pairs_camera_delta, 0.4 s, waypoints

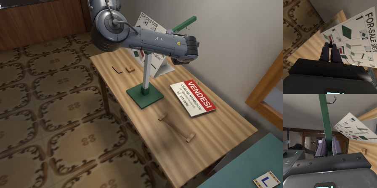R 141 -295 855, -10 -68 73, 27 69 67, 20. L -151 -525 1212, 38 50 78, 90 1 -44, 12. Base. Camera 790, 3 -68 -74

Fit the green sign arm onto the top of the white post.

R: position x=+8 y=+12 z=+12 rotation rx=+1.1 ry=-5.9 rz=+5.7 grip=-20 | L: position x=+0 y=+0 z=+0 grip=-12 | base forward=+0 left=+0 turn_left=+0.0
